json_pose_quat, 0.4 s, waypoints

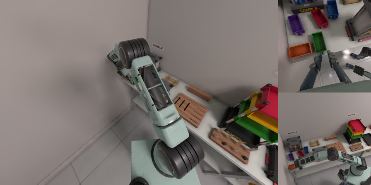R 630 174 50, 15 -35 -93, -73 -67 14, 24. Base. Camera -4 131 647, 63 -3 -78, -6 -100 0
{"arm": {"position": [0.630, 0.174, 0.050], "rotation": [0.135, 0.904, -0.382, 0.138], "gripper": 0.024}, "base": [0.000, 0.000, 0.000]}

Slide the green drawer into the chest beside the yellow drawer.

{"arm": {"position": [0.633, 0.178, 0.009], "rotation": [0.132, 0.905, -0.382, 0.132]}}
